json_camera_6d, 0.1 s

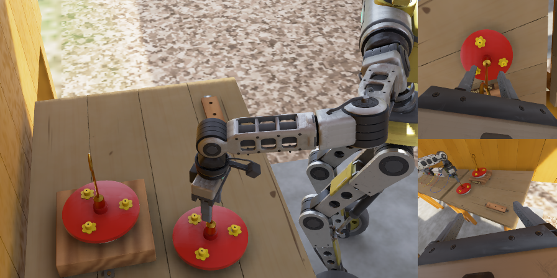R 209 -448 1437, -60 79 -15, -72 -45 53, 110. L 6 149 1117, -1 73 69, -37 64 -68, 48. Base. Camera 1022, 0 -72 -69
{"right": {"position": [0.209, -0.448, 1.437], "rotation": [-0.346, -0.426, -0.836, -0.723, -0.447, 0.527], "gripper": 0.110}, "left": {"position": [0.006, 0.149, 1.117], "rotation": [0.931, 0.254, -0.262, -0.365, 0.638, -0.678], "gripper": 0.048}, "base": [0.000, 0.000, 0.000]}

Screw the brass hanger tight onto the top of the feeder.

{"right": {"position": [0.209, -0.448, 1.437], "rotation": [-0.346, -0.426, -0.836, -0.723, -0.447, 0.527], "gripper": 0.110}, "left": {"position": [0.006, 0.160, 1.127], "rotation": [0.962, 0.192, -0.195, -0.273, 0.659, -0.700], "gripper": 0.008}, "base": [0.000, 0.000, 0.000]}
